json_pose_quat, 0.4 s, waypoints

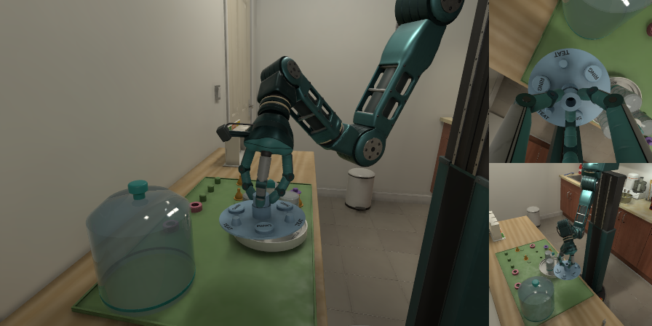R 425 245 196, 11 8 -99, -3 -100 -8, 25, tips 0 -20 152, 18 11 152, -19 11 153. Base. Camera 383 749 421, 14 -94 -30, -99 -15 -1
{"arm": {"position": [0.425, 0.245, 0.196], "rotation": [0.040, -0.997, 0.016, -0.057], "gripper": 0.025, "thumb": [0.000, -0.020, 0.152], "index": [0.018, 0.011, 0.152], "middle": [-0.019, 0.011, 0.153]}, "base": [0.000, 0.000, 0.000]}

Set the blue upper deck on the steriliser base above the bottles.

{"arm": {"position": [0.423, 0.190, 0.224], "rotation": [0.014, -0.970, 0.235, -0.057], "gripper": 0.011, "thumb": [0.000, -0.005, 0.145], "index": [0.001, 0.000, 0.142], "middle": [-0.001, 0.001, 0.142]}}
